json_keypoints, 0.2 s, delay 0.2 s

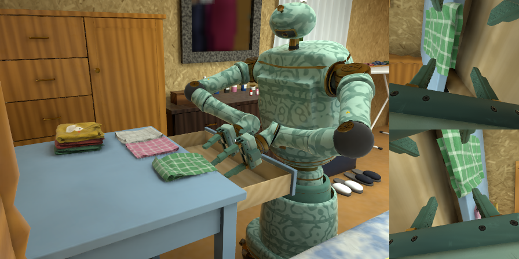R 523 12 816, 92 11 -38, 38 -1 93, 68. L 526 106 812, 92 -11 -38, -38 1 -92, 68. Base. Camera 1046 801 1204, -48 -82 -30, -86 51 -1
{"right": {"points": [412.5, -1.3, 860.9, 506.3, 12.3, 775.3, 539.5, 11.3, 856.4]}, "left": {"points": [416.4, 119.7, 857.7, 509.7, 106.3, 771.5, 543.2, 105.6, 852.4]}, "base": [0.0, 0.0, 0.000]}

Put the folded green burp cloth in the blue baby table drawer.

{"right": {"points": [444.8, -1.2, 850.6, 542.7, 12.1, 769.7, 571.9, 11.3, 852.3]}, "left": {"points": [448.6, 118.5, 848.2, 546.4, 105.4, 767.1, 575.6, 104.7, 849.6]}, "base": [0.2, 0.1, 0.000]}
